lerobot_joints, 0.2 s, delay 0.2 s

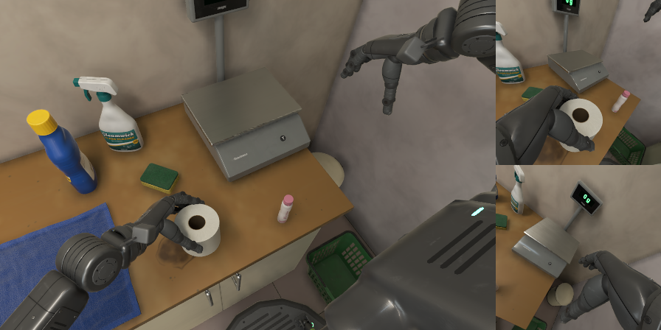R joints 129 70 -80 120 -86 97 -130, 380 -294 337, 0 0 -100, 100 0 0, 96, tips 15 -12 123, 21 106 124, 4 106 125, -13 107 122, -28 104 102. L joints 75 69 -75 128 97 -38 42, 368 96 136, -30 -63 -71, -90 43 0, 84, tips 15 3 125, 21 -96 126, 4 -95 125, -12 -94 122, -28 -94 107. Torso joints 258. Camera 112 154 738, 46 -31 -83, -50 -86 5
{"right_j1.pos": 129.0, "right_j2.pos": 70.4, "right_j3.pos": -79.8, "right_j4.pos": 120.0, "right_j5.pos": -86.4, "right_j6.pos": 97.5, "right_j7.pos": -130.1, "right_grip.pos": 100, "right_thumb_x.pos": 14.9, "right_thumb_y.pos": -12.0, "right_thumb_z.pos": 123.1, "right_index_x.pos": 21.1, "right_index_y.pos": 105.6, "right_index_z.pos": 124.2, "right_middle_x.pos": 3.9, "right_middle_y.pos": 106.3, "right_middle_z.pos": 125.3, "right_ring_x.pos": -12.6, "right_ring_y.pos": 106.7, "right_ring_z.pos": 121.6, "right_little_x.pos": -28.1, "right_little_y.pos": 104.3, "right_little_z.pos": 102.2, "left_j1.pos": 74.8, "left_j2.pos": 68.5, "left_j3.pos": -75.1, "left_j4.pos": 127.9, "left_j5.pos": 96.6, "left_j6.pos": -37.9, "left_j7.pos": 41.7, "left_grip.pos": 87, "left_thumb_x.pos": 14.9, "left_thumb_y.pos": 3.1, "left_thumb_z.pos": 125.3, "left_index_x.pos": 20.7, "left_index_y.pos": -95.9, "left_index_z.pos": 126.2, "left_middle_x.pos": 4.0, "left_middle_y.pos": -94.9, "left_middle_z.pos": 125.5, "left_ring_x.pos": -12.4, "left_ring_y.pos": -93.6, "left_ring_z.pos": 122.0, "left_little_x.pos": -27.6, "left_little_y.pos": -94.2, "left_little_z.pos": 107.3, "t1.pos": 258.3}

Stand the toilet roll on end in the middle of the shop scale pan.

{"right_j1.pos": 128.8, "right_j2.pos": 70.5, "right_j3.pos": -79.9, "right_j4.pos": 120.1, "right_j5.pos": -86.5, "right_j6.pos": 97.3, "right_j7.pos": -130.1, "right_grip.pos": 100, "right_thumb_x.pos": 14.9, "right_thumb_y.pos": -12.0, "right_thumb_z.pos": 123.1, "right_index_x.pos": 21.1, "right_index_y.pos": 105.6, "right_index_z.pos": 124.3, "right_middle_x.pos": 3.9, "right_middle_y.pos": 106.3, "right_middle_z.pos": 125.3, "right_ring_x.pos": -12.6, "right_ring_y.pos": 106.7, "right_ring_z.pos": 121.6, "right_little_x.pos": -28.2, "right_little_y.pos": 104.3, "right_little_z.pos": 102.2, "left_j1.pos": 83.8, "left_j2.pos": 52.7, "left_j3.pos": -75.6, "left_j4.pos": 119.8, "left_j5.pos": 80.9, "left_j6.pos": -43.4, "left_j7.pos": 67.4, "left_grip.pos": 71, "left_thumb_x.pos": 15.3, "left_thumb_y.pos": -6.4, "left_thumb_z.pos": 126.9, "left_index_x.pos": 20.6, "left_index_y.pos": -90.9, "left_index_z.pos": 127.4, "left_middle_x.pos": 4.1, "left_middle_y.pos": -90.7, "left_middle_z.pos": 125.4, "left_ring_x.pos": -12.3, "left_ring_y.pos": -90.8, "left_ring_z.pos": 122.2, "left_little_x.pos": -27.6, "left_little_y.pos": -94.2, "left_little_z.pos": 107.4, "t1.pos": 259.3}
